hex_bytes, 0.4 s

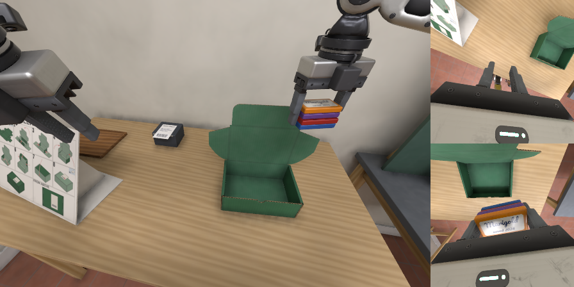R 216 182 321, 0 100 0, 100 0 9, 80. L -226 155 221, 5 94 33, 100 -7 4, 34. Base. Camera 524, 0 62 78, 100 0 0

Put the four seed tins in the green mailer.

8008008008008008005FB800800800800800800B1D8487F4704
